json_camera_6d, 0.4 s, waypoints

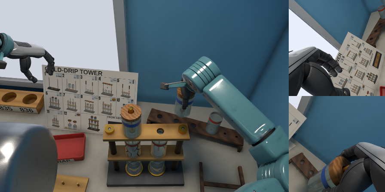R 135 6 757, -2 68 73, 16 -72 68, 50, tips 15 12 124, 24 77 126, 6 77 125. L -331 -69 732, -1 68 73, -65 55 -52, 37, tips 15 -21 124, 23 -72 125, 6 -73 125. Base. Camera 894, 1 -68 -73
{"right": {"position": [0.135, 0.006, 0.757], "rotation": [-0.987, -0.126, 0.097, 0.158, -0.719, 0.677], "gripper": 0.050, "thumb": [0.015, 0.012, 0.124], "index": [0.024, 0.077, 0.126], "middle": [0.006, 0.077, 0.125]}, "left": {"position": [-0.331, -0.069, 0.732], "rotation": [0.761, 0.480, -0.436, -0.649, 0.554, -0.522], "gripper": 0.037, "thumb": [0.015, -0.021, 0.124], "index": [0.023, -0.072, 0.125], "middle": [0.006, -0.073, 0.125]}, "base": [0.000, 0.000, 0.000]}

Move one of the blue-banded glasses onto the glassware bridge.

{"right": {"position": [0.205, 0.035, 0.904], "rotation": [-0.975, -0.172, 0.140, 0.222, -0.716, 0.662], "gripper": 0.036, "thumb": [0.017, 0.036, 0.120], "index": [0.023, 0.063, 0.123], "middle": [0.006, 0.067, 0.123]}, "left": {"position": [-0.331, -0.069, 0.732], "rotation": [0.761, 0.480, -0.437, -0.649, 0.554, -0.522], "gripper": 0.037, "thumb": [0.015, -0.020, 0.124], "index": [0.024, -0.072, 0.125], "middle": [0.006, -0.073, 0.126]}, "base": [0.000, 0.000, 0.000]}
